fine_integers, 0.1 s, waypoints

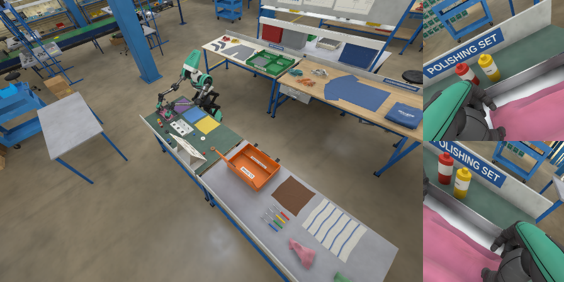R 695 -117 40, 0 18 -98, 100 5 0, 18, tips 15 23 124, 15 70 125, 6 43 74, -10 40 66, -21 40 59. L 704 69 41, 1 -22 -98, -100 -2 0, 18, tips 15 -24 125, 15 -70 126, 6 -44 74, -10 -42 65, -22 -39 59. Base. Camera 1342 1902 1656, -36 -52 -78, -72 68 -12
69503,-11730,4016,-20758,-21745,-1961,1834,1527,2338,12421,1549,7015,12549,624,4328,7383,-985,4007,6580,-2127,3962,5863,70393,6938,4118,21267,-20865,2398,1804,1504,-2371,12482,1492,-6991,12566,588,-4359,7384,-1026,-4150,6480,-2174,-3933,5936,0,0,0

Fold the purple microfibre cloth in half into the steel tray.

68089,-11776,8016,-20763,-21746,-1960,1847,1519,2381,12422,1544,6974,12547,618,4333,7399,-989,3990,6571,-2136,3858,5951,68979,6892,8118,21295,-20874,2458,1786,1496,-2314,12484,1460,-7007,12555,623,-4327,7388,-1028,-4151,6536,-2119,-3952,5906,8,-42,-1
